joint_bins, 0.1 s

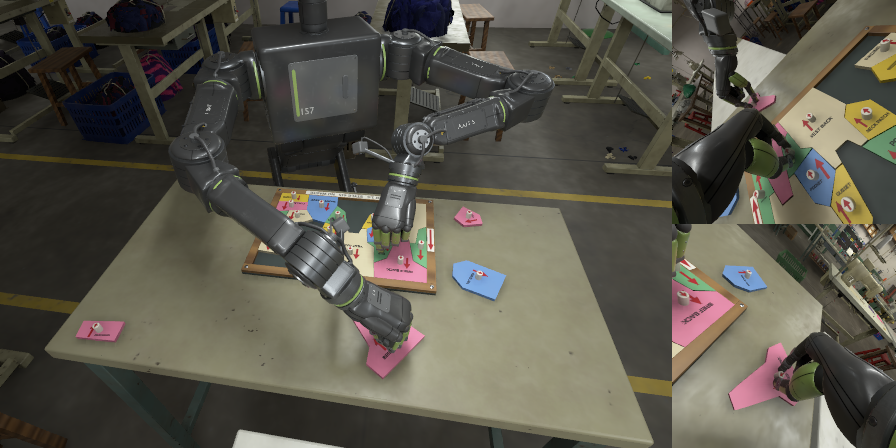R joints 87 16 -93 49 -66 53 140, 641 -38 25, 2 1 -100, 42 91 2, 0, tips 15 36 125, 16 58 126, 7 44 70, -10 40 62, -21 39 56. L joints 86 37 -93 119 53 -61 54, 445 31 31, 2 -2 -100, -80 60 -3, 1, tips 15 -34 124, 16 -56 126, 6 -44 64, -10 -42 58, -22 -41 52. Torso joints 306. Base. Camera 950 -190 608, -71 17 -69, 26 96 -3

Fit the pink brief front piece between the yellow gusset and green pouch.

128 128 128 128 128 128 128 0 128 128 128 128 128 128 128 128 128 128 128 128 128 128 128 128 128 128 128 128 128 128 1 128 131 129 128 125 130 128 128 128 128 128 128 128 128 128 128 128 128 128
